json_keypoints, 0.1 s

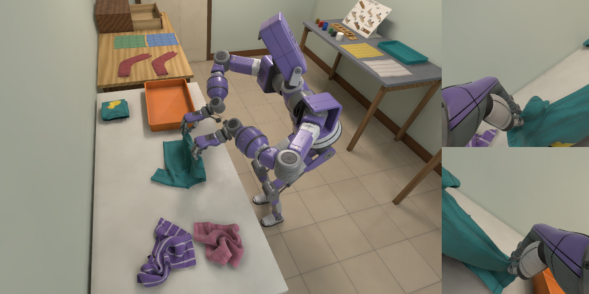R 602 -109 84, 41 0 -91, 91 0 41, 0, tips 16 37 125, 21 50 126, 6 50 125, -12 47 122. L 598 123 150, 41 0 -91, -91 0 -41, 0, tips 17 -38 125, 22 -51 126, 5 -48 126, -12 -48 122. Base. Camera 763 932 1034, -23 -66 -71, -96 28 5
{"right": {"points": [552.9, -108.7, 193.0, 593.1, -108.6, 79.5, 611.4, -108.5, 87.7], "thumb": [15.6, 37.3, 124.7], "index": [21.4, 50.2, 125.6], "middle": [5.8, 49.5, 125.4], "ring": [-12.5, 47.3, 122.0]}, "left": {"points": [549.5, 123.0, 259.7, 589.2, 123.5, 146.0, 607.5, 123.5, 154.2], "thumb": [16.6, -37.5, 125.3], "index": [22.1, -51.3, 126.0], "middle": [5.0, -47.7, 125.7], "ring": [-12.4, -47.5, 122.0]}, "base": [0.0, 0.0, 0.000]}

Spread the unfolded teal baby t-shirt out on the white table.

{"right": {"points": [541.7, -108.9, 182.6, 582.9, -108.6, 69.4, 601.0, -108.5, 77.8], "thumb": [19.9, 72.3, 107.2], "index": [18.6, 28.5, 114.7], "middle": [4.9, 40.2, 119.9], "ring": [-12.4, 48.0, 122.0]}, "left": {"points": [532.6, 124.1, 240.2, 573.7, 123.8, 127.0, 591.8, 123.9, 135.3], "thumb": [19.1, -74.5, 106.6], "index": [18.2, -28.5, 115.0], "middle": [4.8, -36.8, 120.0], "ring": [-12.4, -47.4, 122.0]}, "base": [-0.2, 0.0, 0.000]}
